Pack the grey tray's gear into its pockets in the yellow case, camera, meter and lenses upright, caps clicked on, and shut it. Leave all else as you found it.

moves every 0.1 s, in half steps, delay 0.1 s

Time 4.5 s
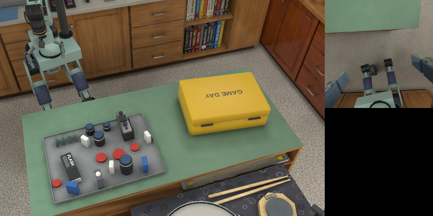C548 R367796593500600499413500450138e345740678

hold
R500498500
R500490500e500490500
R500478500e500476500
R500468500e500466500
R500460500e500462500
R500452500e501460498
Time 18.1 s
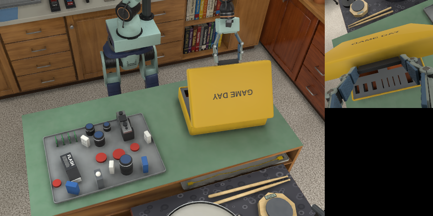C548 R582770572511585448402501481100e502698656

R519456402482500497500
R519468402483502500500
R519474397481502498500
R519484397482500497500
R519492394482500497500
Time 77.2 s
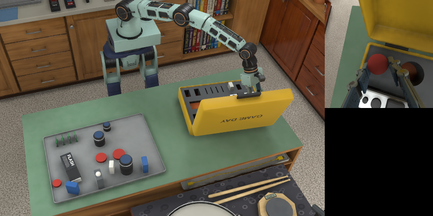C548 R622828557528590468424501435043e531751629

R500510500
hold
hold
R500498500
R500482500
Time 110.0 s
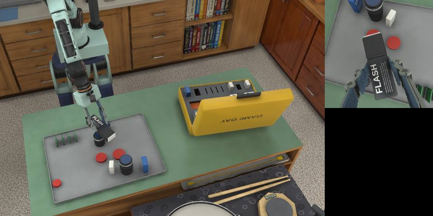C548 R438819521526593474435498424049e390702602

R572488581504478501500
R577488577503478500500
R585490573503476500500
R590492567503476500500
R593494559503476500500
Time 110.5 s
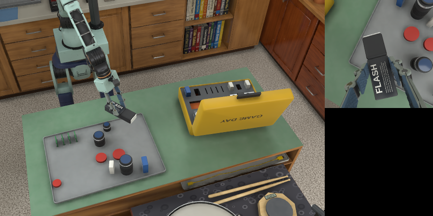C548 R460817542530594483453499412049e396698608

R598494553501478498500
R601496545500478497500
R604498541500476497500
R606500532501478498500
R606500522500480497500
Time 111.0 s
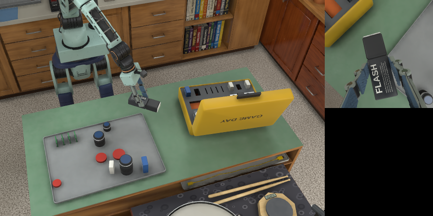C548 R485816553533594490471500404049e405701607

R608502519501480496500
R608504519499478494500
R610504517499478494500
R607502517498480496500
R610502517498480496500
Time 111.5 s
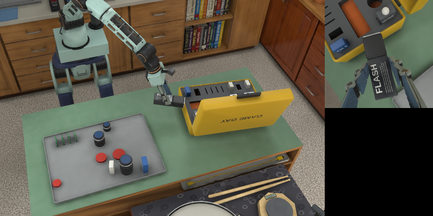C548 R515818558536593498491501400049e420712599

R611504518498480493500
R610504517499480492500
R608502516498480493500
R608504516498482493500
R598510516498484493500
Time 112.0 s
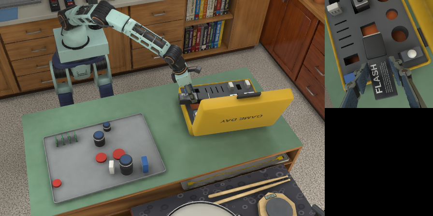C548 R546819563539592505511500401049e440730596

R564520511499488494500
R532528504
R510518497
hold
hold
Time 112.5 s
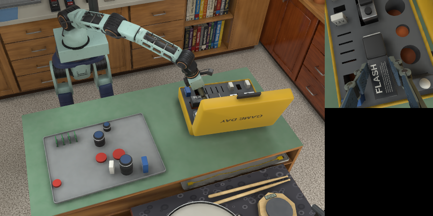C548 R558825565542591507518500402049e451746598

hold
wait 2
R500502500498498499500
R500508500
R500514500
R499518502
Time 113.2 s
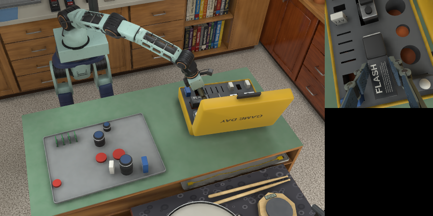C548 R558825565542591507519499402049e451746597

R499520502
R500522500
R500512500
hold
hold
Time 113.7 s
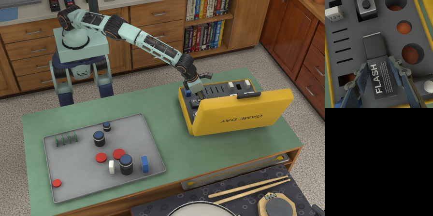C548 R558830565542590507518499402049e451748597

hold
R500500500500500500511
hold
hold
hold
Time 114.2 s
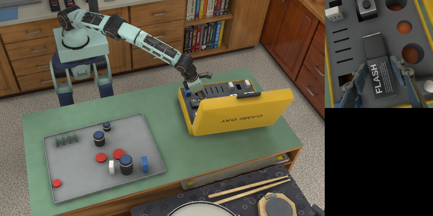C548 R558830565542590507518499402060e451748597

R500498500
R500482500
R496464499
R479446494500506503500
R458440489502516507489
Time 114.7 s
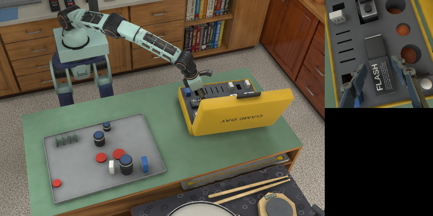C548 R557825565542591507518499402060e451746597

R433460483507524510500
R414486478508530513500
R405502477508534513500
R407502481508534513500
R406500479506534515500
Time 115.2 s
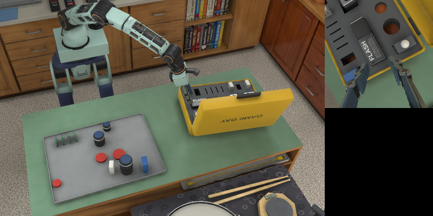C548 R536818560534594502491505401049e440728598

R407500478505534514500
R407502478505534514500
R407502478502534514500
R408500479502534514500
R408500479503536512500
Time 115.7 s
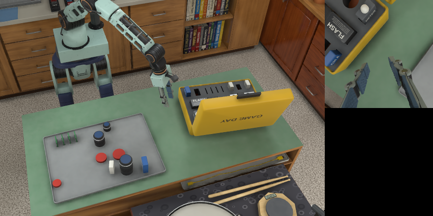C548 R508819553521598495455506411049e428714602

R407502478502536511500
R408502479499534512500
R410500477499534512500
R412502474497536510500
R411504469497536510500
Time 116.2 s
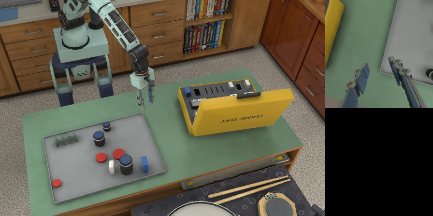C548 R485819548511599490430501429049e422707606

R415504467497536510500
R419504462496536509500
R420506460494536508500
R420508453494536508500
R424508448492536507500
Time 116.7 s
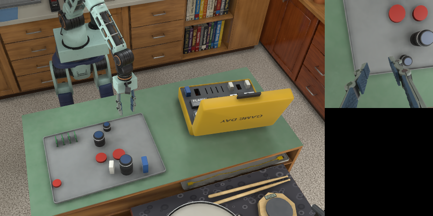C548 R460821536498599484409492460049e419705608

R426510445491536508500e498510483
R430510443491536508500e500514480
R434510438491534506500e507518478
R436514435489534504500e511524476
R438514429486534505500
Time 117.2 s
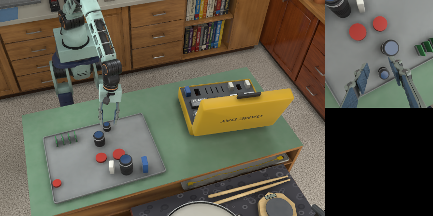C548 R440824520487597479401485494049e420709602

R439514424486534505500
R442514424486534505500
R442516424485534504500
R442514424485534504500
R440514423482534504500
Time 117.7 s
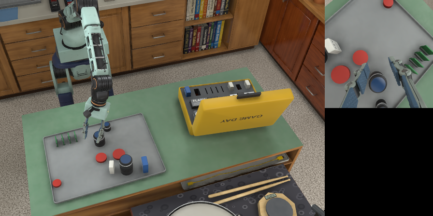C548 R424828499475593474406483529049e422721591

R442516424482532504500
R443514425482532501500
R440514423480532500500
R440514423479532502500
R443516425479530502500
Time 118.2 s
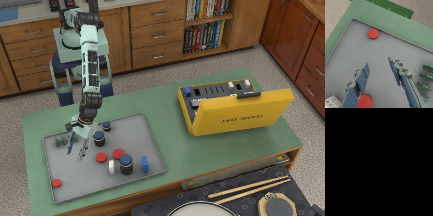C548 R409832480466589469418488557049e422733583

R445516424479528502500
R445518426480528500500
R450524433480526500500
R466530455486518499500
R486534479493506500500
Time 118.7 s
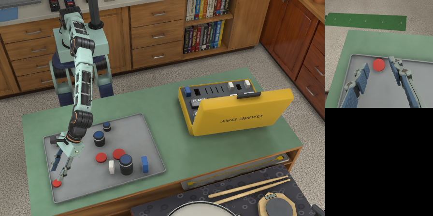C548 R393838460456583465438500578049e415761570

R496520492
R500506497497500500500
hold
hold
R503514500
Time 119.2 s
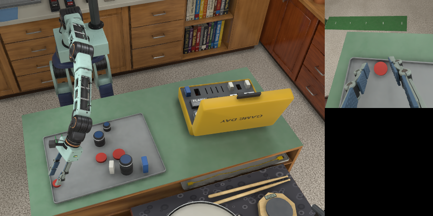C548 R392841459455582464439501579049e414763569

R503528500
R500536500
R500532500
R500518500
hold
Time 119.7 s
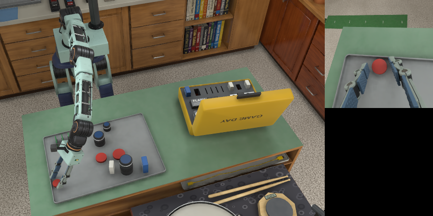C548 R393848459455582464439501579049e414768569

hold
R500500500500498500478
hold
R500500500500500500500
hold
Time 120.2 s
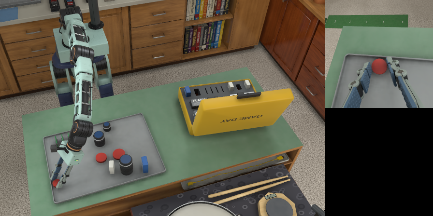C548 R393848459456582464438501578036e414767569

hold
hold
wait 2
R500484500
R500464503
R506442515500498500500
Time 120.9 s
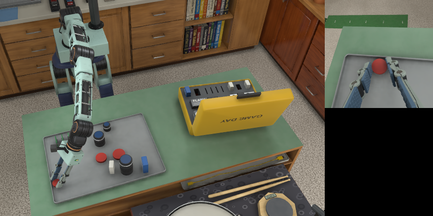C548 R393847459455582464438501578035e414767569

R513430530500496500500
R521442556501494498500
R527466578503492500500
R532480591503490500500
R534482595503488500500
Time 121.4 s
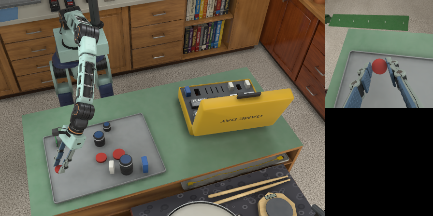C548 R398832473459582460433502574035e426736582

R534482595503488500500
R537484595504488501500
R538486593504488501500
R541486593503488500500
R543488590502488501500
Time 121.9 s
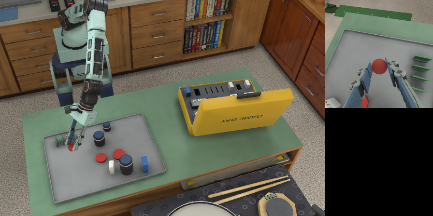C548 R408828496464583457424502565035e432720598

R548492586502486501500
R555496584502484501500
R559498582502482501500
R563504577502482501500
R567508570499482502500
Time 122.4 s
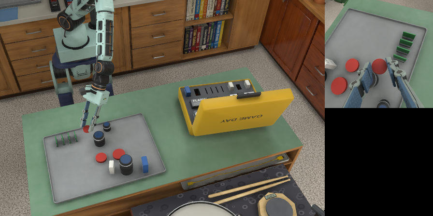C548 R424826523472583451414501551035e439708622

R568514566499482502500
R563520559499482502500
R541526538500488500500
R520530517
R506522505
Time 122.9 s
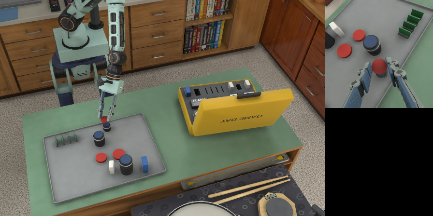C548 R439831537479582447408501539035e447711634

hold
R500500500
hold
R500502500
R500510500
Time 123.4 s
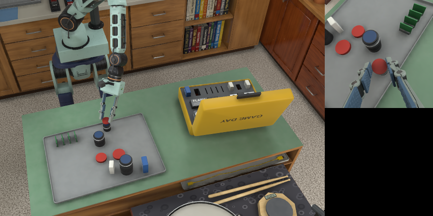C548 R440833538479582447408501539035e448711633

R498520499
R498522499499498502500
R500522500
R500522500500500500500
R500522500
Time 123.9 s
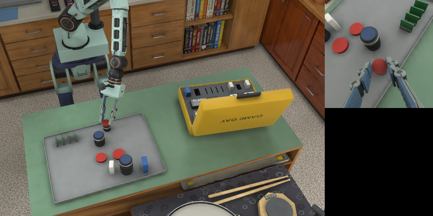C548 R439838538479582447408501538035e451715632

R500522500
R499524502
R500518500
R500510500
R500500500
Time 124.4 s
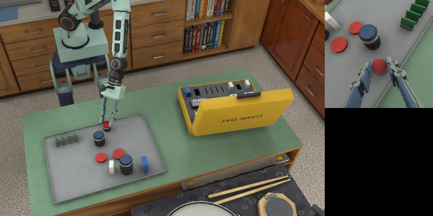C548 R440840538479581446408501538035e454717632

R499490502
R499488502
hold
hold
hold
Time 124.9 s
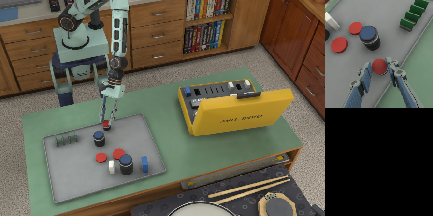C548 R439839538479582447408501538035e451715632

hold
R500506500
R500510500500500500516
hold
R500502500
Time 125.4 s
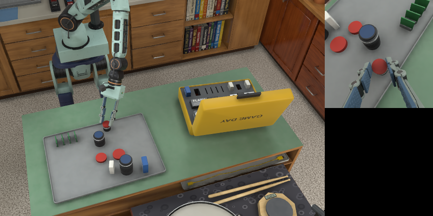C548 R439840538479582447408501538039e452716632

hold
hold
R500504500504500498500
R500508500508502496500
R498512499515504494500e452476447
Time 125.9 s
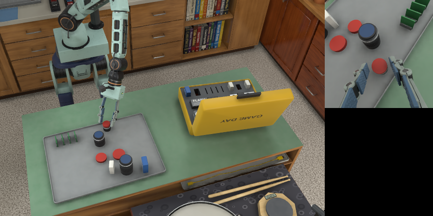C548 R440841538479583449408501539051e451716631

R500516500522506491500
R500516500523506490500
R502516501521506488500
R502512501517504490500
R500508500512502494500
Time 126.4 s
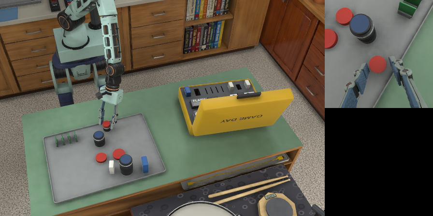C548 R439845538485593467410501544051e435711612

R500504500507502498500
hold
hold
R500500500498500499475
hold
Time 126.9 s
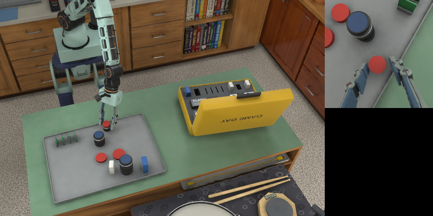C548 R439845538485594469411501545051e433711610

hold
hold
hold
hold
hold
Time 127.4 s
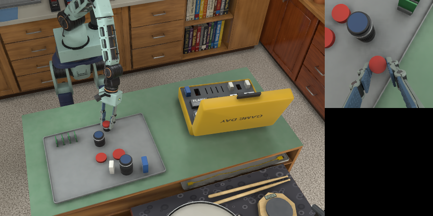C548 R440845537486594469411501545035e433711611

hold
R500484500
R504466501
R528452506502496501500
R556446509502492501500
R576452512500488500500
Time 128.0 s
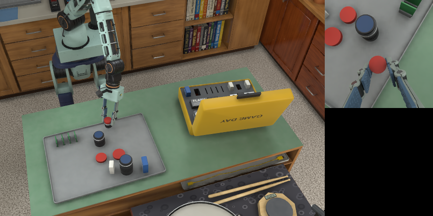C548 R446836539486594469409501542035e431706615

R585458513500486500500
R591460515500486500500
R594460515501486498500
R594460515501486498500
R594462515500486500500
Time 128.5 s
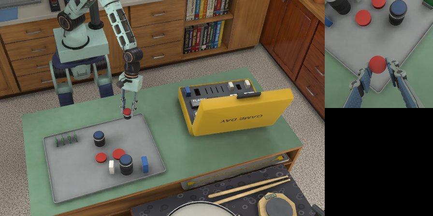C548 R470824543491594468404501529035e434706620

R589464514500486500500
R582466514498488499500
R560474510500490497500
R540482507
R520492503500496500500
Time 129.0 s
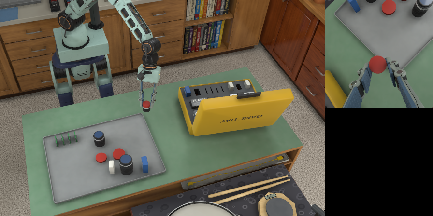C548 R489816546494594467402501520035e438708622

hold
hold
hold
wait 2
B500501500
B500504500
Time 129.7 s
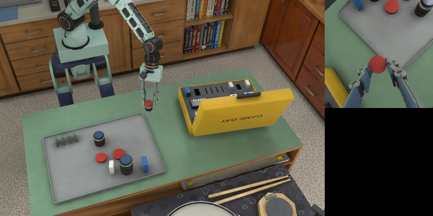C548 R490816546494594467402501519035e439708622

B500508500
B500513500
B500518500
B500521501
B500524501
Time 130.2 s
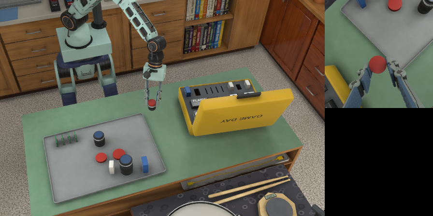C548 R497816548495594467402501519035e446708625

B501528500
B501530500
B500532501
B500534501
B500536501
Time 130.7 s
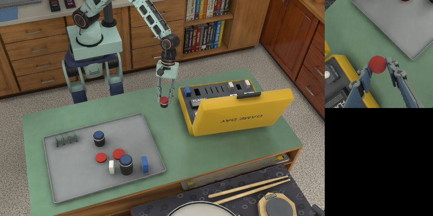C548 R512816553495594467402501519035e463708630

B500537500
B501537500
B501537501
B500536501
B500535500
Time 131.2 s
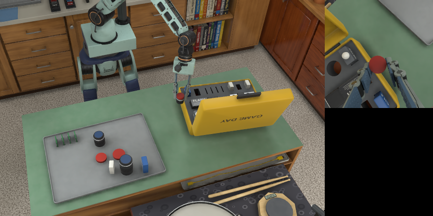C548 R532816560495594467402501518035e482708636

B500534500
B500531501
B500528501
B501526501
B501523500
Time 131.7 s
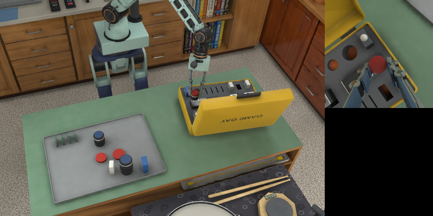C548 R549816565495594467402501518035e498708642

B500519500
B500514500
B500510500
B500506500
hold
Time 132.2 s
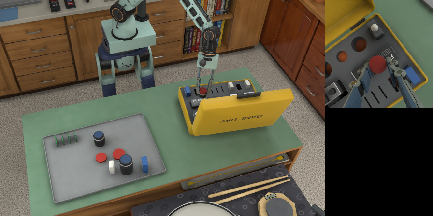C548 R557816568495594467402501518035e505708644

hold
hold
hold
hold
R512502491500498500500
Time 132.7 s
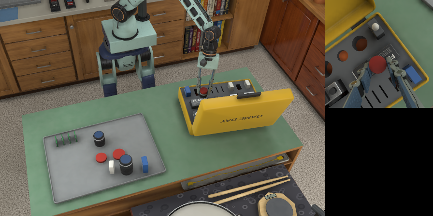C548 R557816568495594467402501518035e505708644

R526504482
R546508469500496500500
R562512457498492499500
R572514451498492499500
R576514449498490499500
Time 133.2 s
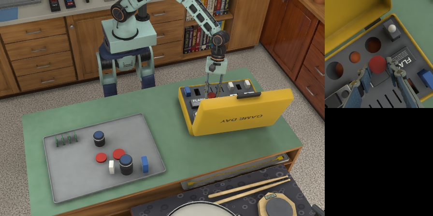C548 R571818559496594467401500513035e513720636

R573518449498490499500
R562524457497492498500
R539528474
R516528489
R505516496
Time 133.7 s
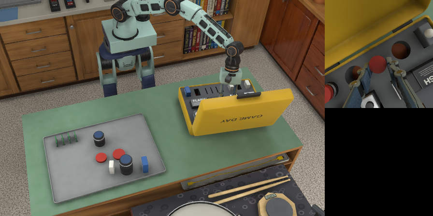C548 R584824550498594466400501508035e520736629

hold
R500500500
hold
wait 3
R498498499
hold
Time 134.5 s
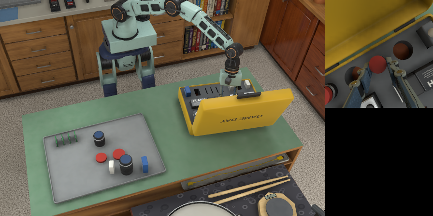C548 R584826549498594466400501508035e521737628

hold
hold
R500504503503500500500
R500510503
R500516500
R502518501
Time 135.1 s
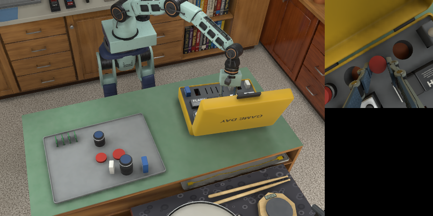C548 R584827550499594467400501508035e521738628

R500518500500498500500
R500516500
hold
R500502500
hold
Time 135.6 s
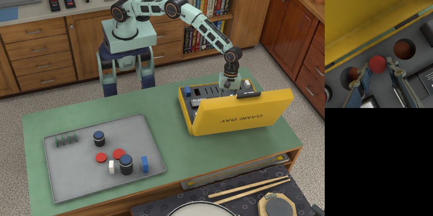C548 R584831550499594467400501507035e521740627

hold
R500500500500500500511
hold
hold
hold
R500490500
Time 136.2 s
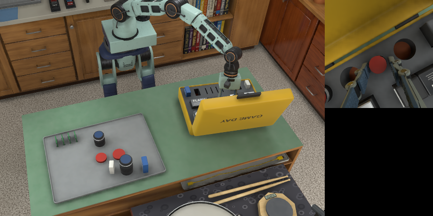C548 R584831550499594467400501507047e521740627

R500474500
R496450499
R487426498
R462428494500502500523
R428454489
